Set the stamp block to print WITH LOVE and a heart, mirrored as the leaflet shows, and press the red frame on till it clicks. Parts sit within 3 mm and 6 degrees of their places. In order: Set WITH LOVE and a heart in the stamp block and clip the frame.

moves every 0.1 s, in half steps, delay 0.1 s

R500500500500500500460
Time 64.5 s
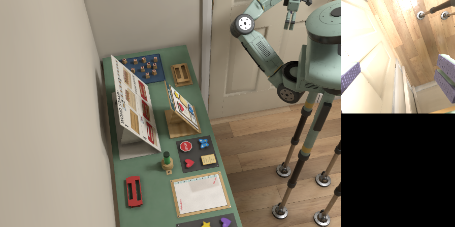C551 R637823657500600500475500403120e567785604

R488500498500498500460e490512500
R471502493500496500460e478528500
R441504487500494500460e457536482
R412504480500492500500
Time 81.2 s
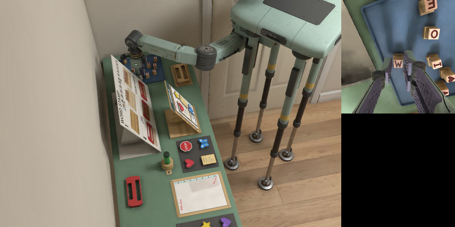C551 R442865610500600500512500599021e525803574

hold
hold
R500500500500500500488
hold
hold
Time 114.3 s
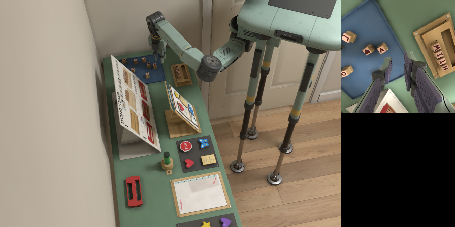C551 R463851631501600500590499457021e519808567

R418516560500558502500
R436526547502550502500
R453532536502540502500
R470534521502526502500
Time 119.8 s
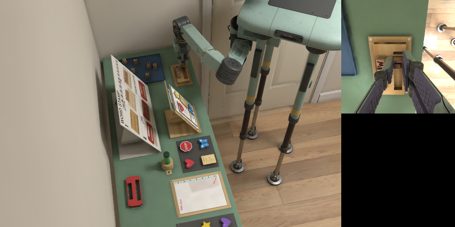C551 R499859627500600500598500518015e549804552

R500512500
R500510500
R500510502
R500510502
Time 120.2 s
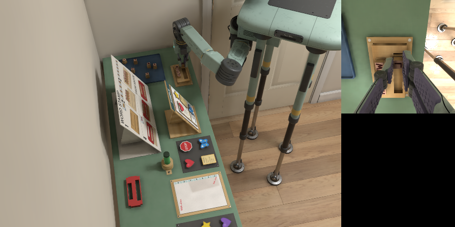C551 R499862627500600500598500518015e549805552

R500512502
R500510500
R500506500
hold
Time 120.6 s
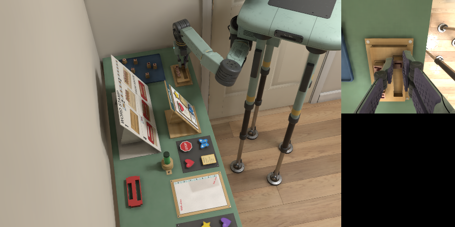C551 R499864628500600500598500518015e548806552

hold
R500502500500500500510
R500502500500500500506
hold
hold
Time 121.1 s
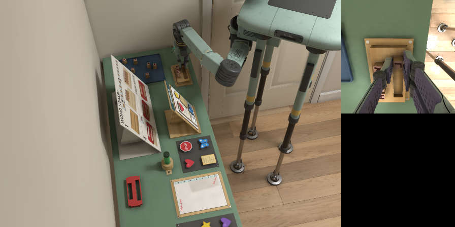C551 R499864628500600500598500518021e548806552

R500488500
R500470500
R486454499500502500500
R464446499500504500500
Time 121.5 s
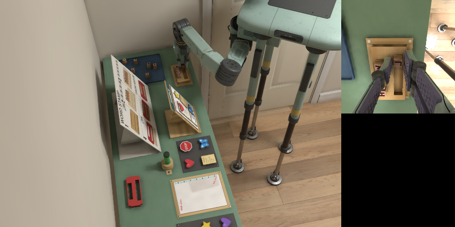C551 R498860628500600500598500517021e548804553

R431452497500508498500
R397466497500512498500
R374484497500514500500
R365496495500514502500
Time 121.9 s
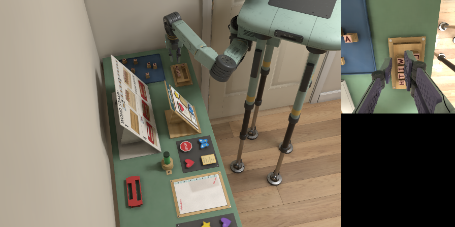C551 R482851627501600501599499511021e536802558

R363500495500516502500
R363502495500516502500
R367506495500516502500
R374512497499514504500
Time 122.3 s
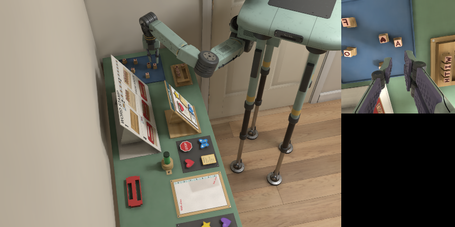C551 R453851626501600501600499500021e519805569

R395520497497514504500
R415530496497512504500
R443536498499510504500
R470534498
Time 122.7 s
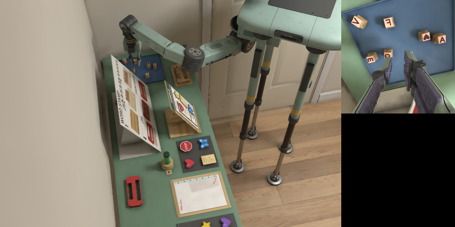C551 R433855625501600500600499490021e508809578

R488524498500502502500
R496512499
hold
hold
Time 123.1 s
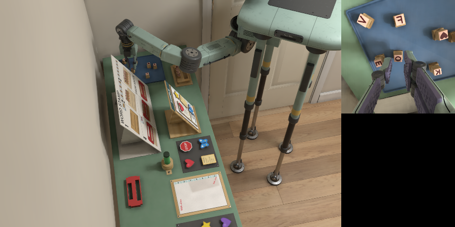C551 R431859625501600500599500489021e507810579

hold
R500510500500498500500
R500520500
R500526500
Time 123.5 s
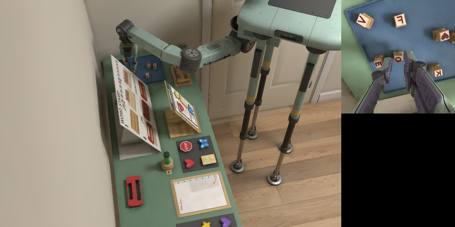C551 R431861625500600500599500490021e507811578

R500526500
R500520500
R500512498
R500506498
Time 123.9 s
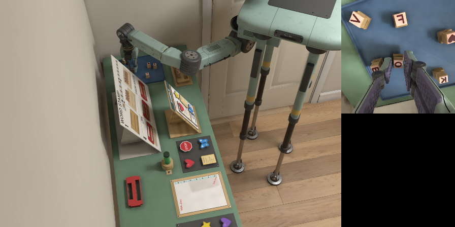C551 R431866625500600500599500490021e507813578

hold
hold
hold
R500500500500500500488
hold
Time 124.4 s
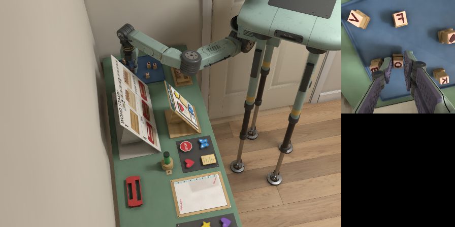C551 R431866625500600500599500490020e507814577

hold
hold
hold
hold
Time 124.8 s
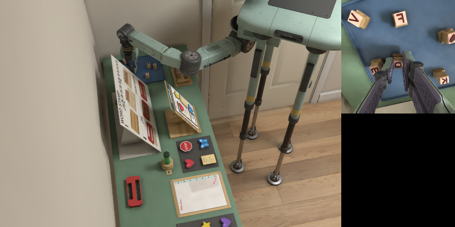C551 R431866625500600500599500490015e507814577

R500490500
R500474500
R504454501
R510436500500498500500
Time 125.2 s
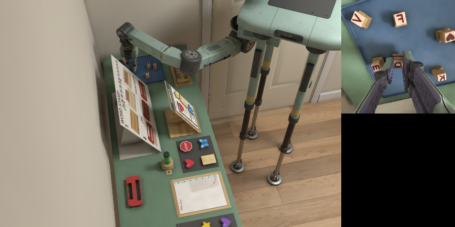C551 R431861625500600500599500490015e508811578

R531436500500496500500
R564446498500492500500
R593466495500488500500
R613480493500488498500
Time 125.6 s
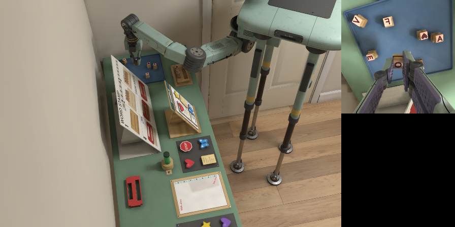C551 R443850624499600500600501495015e515805572

R627492493500486498500
R627498495501486496500
R629500496501486496500
R627502493501486496500
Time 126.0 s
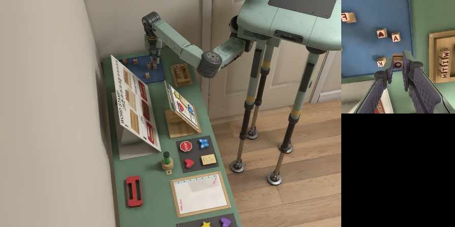C551 R469849623499600500600501505015e532802560

R623506495500486498500
R613508495501486496500
R596516496501488496500
R572522497500490498500
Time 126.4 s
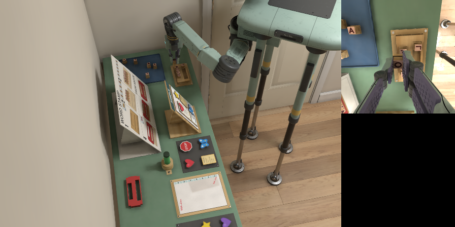C551 R492850622499600500599501514015e549802553

R551526499500492498500e537506487
R527526499e522506490
R512520500
R504510501
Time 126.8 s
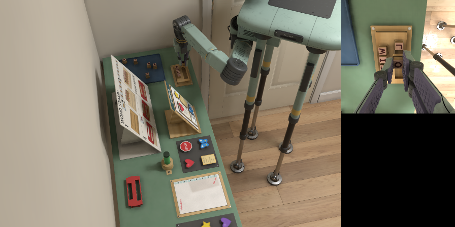C551 R499855622500600500598500518015e554804551

hold
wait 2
R500502500
R500508500
R500512500
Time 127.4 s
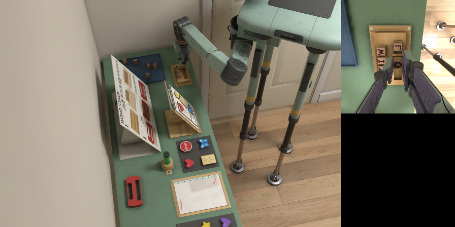C551 R500856622500600500598500518015e554804551

R500512500
R500512500
R500512500
R500512500
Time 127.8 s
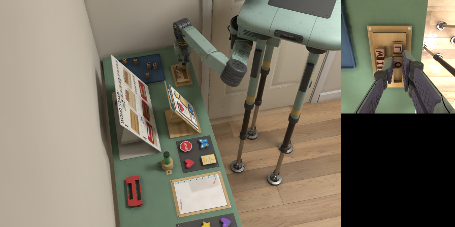C551 R500859622500600500598500518015e554805551

R500510500
R500510500
R500512500
R500512500
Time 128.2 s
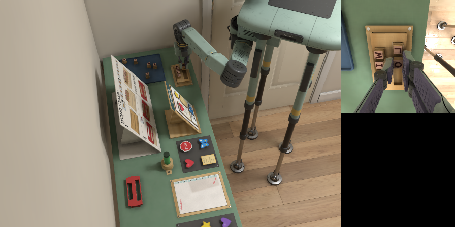C551 R500861622500600500598500518015e554806550

R500510502
R500510502
R500510502
R500508500
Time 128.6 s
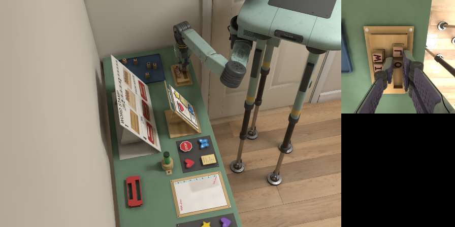C551 R500863622500600500598500518015e553807550

hold
hold
R500500500500500500510
R500500500500498500506
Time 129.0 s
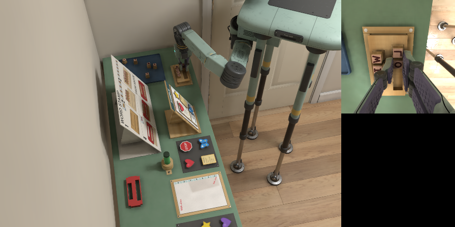C551 R500864622500600500598500518015e554807550

hold
R500500500500500500500
R500498500
R500482500
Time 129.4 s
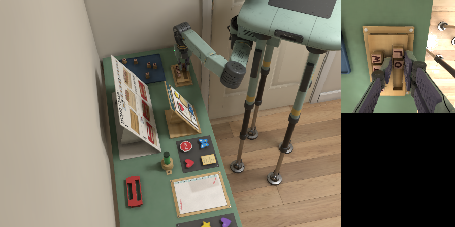C551 R500864622500600500598500518021e554807550

R496462501500502500500
R477446506500510500500
R449444513500518500500
R414460523500526500500
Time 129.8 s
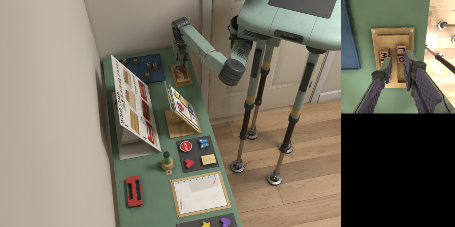C551 R494854624500600500599500511021e549803553

R384476531500532500500
R371492535500536500500
R367498536500536500500
R365502536500536502500
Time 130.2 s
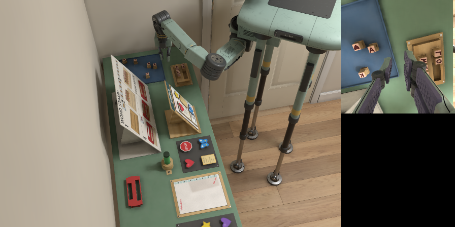C551 R469851630501600500599499487021e527804563

R361502537500538502500
R363502535500538502500
R365502536499538504500
R371508535499536504500
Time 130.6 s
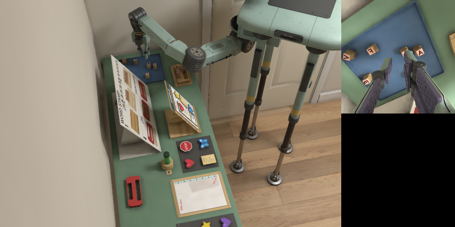C551 R441851638502600500592498461021e507807580

R384516531499536504500
R406526523499534504500
R430534517499528504500
R457534510499516504500
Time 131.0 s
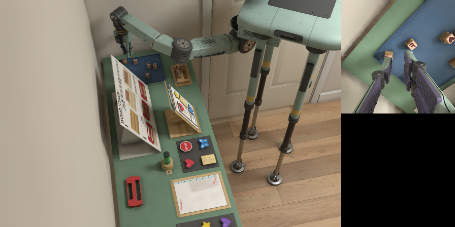C551 R421855643502600500580499440021e496810597

R479532504499508504500
R494520499
hold
hold
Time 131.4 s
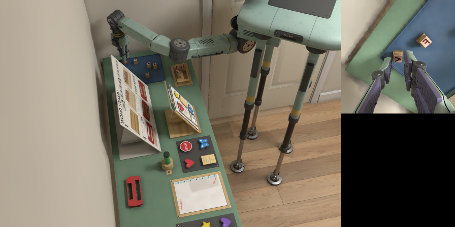C551 R418859644500600500578500437021e495813598

hold
R498510500
R498520500
R500528500
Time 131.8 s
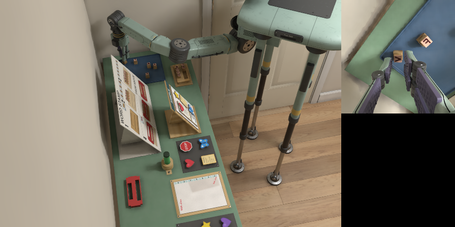C551 R418861643500600500578500438021e494813598

R500526500
R500520500
R500514500
hold
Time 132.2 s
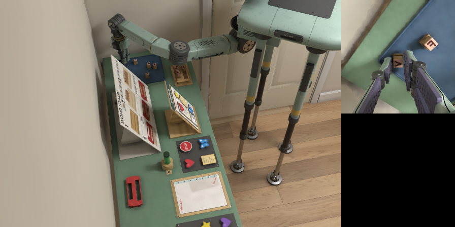C551 R418866643500600500578500438021e494816597

hold
hold
R500500500500502500488
hold
hold
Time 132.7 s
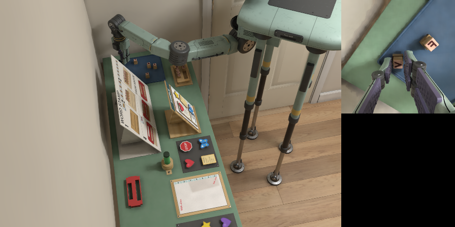C551 R418866643500600500578500437018e494816597

hold
hold
hold
R500490502
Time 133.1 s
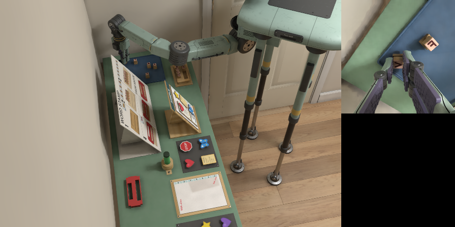C551 R418866643500600500578500437015e494816597

R500474502500498500500
R504452499500496500500
R511436496500494500500
R535434488502488500500
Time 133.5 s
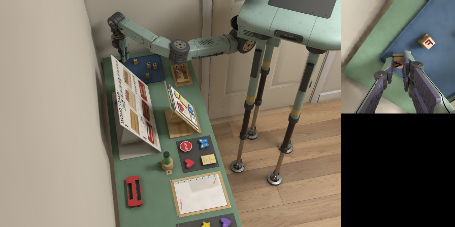C551 R419859643500600500579500439015e495811597

R567448478500480498500
R596466467500472498500
R613482462500468498500
R624494458500466498500
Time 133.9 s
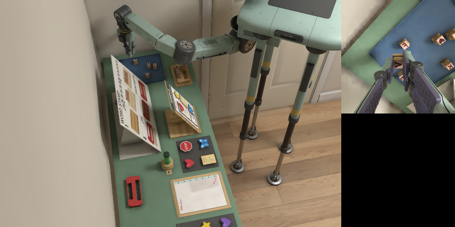C551 R434849639499600500588501452015e506806582

R628500459501466496500
R626502458501466496500
R626500458501464496500
R626500458501464496500
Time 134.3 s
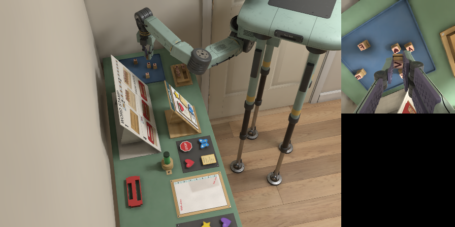C551 R460849630499600500597501475015e525804564

R626502458501466496500
R623504460500466498500
R613508464500466498500e606494457
R595514469501468496500e593496469
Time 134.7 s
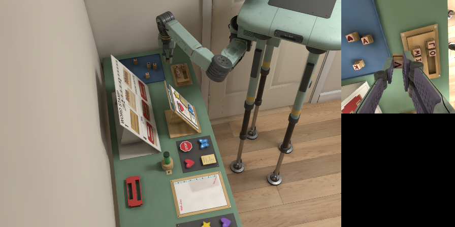C551 R485849622499600500600501499015e547803554

R576522476501472496500
R552526483502480498500
R528526491500488498500
R513520496
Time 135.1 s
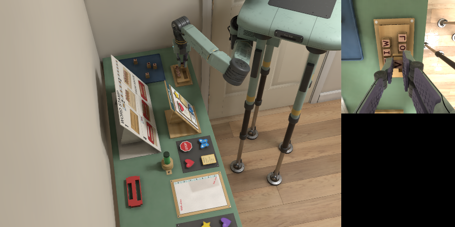C551 R499854617500600500599500517015e559804550

R504510499
hold
R500500500
hold
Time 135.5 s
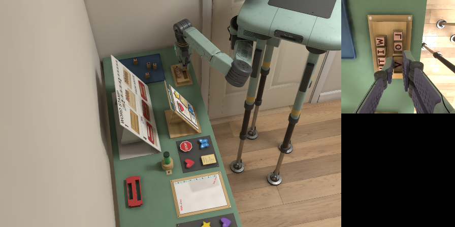C551 R500856617500600500598500518015e559805550

R500502500
R500508500
R500512500
R500512500
R500512500
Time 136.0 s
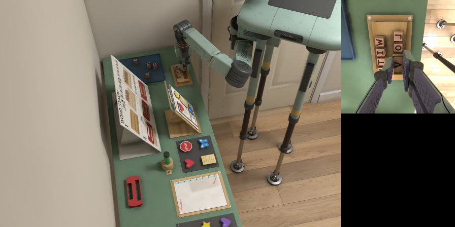C551 R500858617500600500598500518015e559805549

R500512500
R500512500
R500512500
R500512500
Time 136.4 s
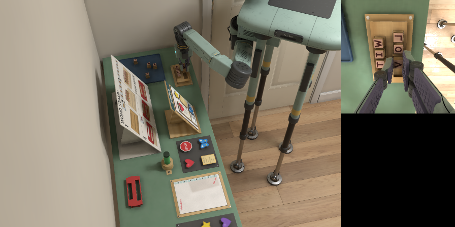C551 R500860617500600500598500518015e559807549

R500510500
R500510500
R500510502
R500510502
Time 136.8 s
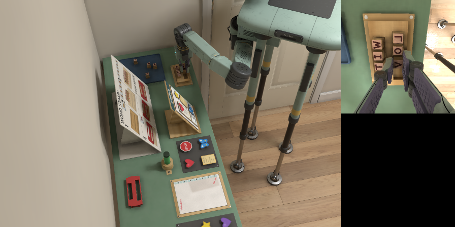C551 R500862617500600500598500518015e559808549

R500510502
R500508500
hold
hold
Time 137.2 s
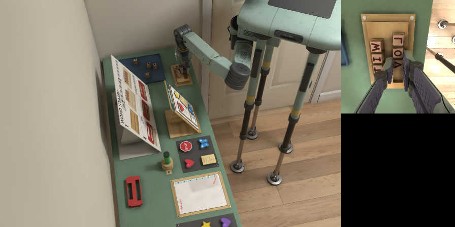C551 R500864617500600500598500518015e559808549

R500502500500500500510
R500502500500500500506
hold
hold
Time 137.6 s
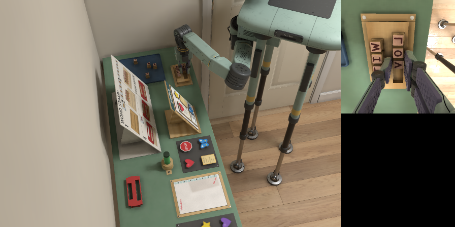C551 R500864617500600500598500518021e559808549

R500496500
R500480500
R496462499
R479450502
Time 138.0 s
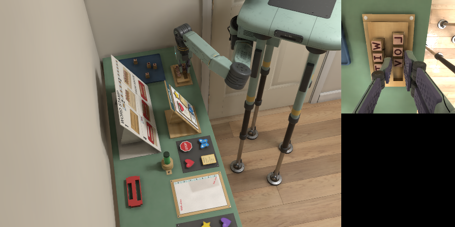C551 R500860617500600500598500518021e559807549

R452446505
R417458507
R386474509
R370490510
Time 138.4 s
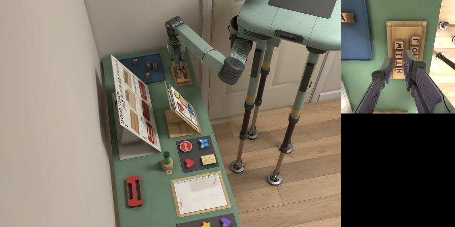C551 R484851619501600500598499518021e546802554

R368498510500502502500
R366500511
R364502511
R366502511
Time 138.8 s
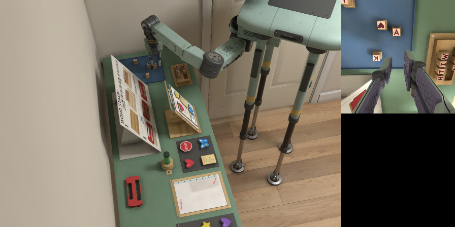C551 R456851621501600500599498517021e525802565

R366502509
R374508509
R386516509
R409526507499502504500
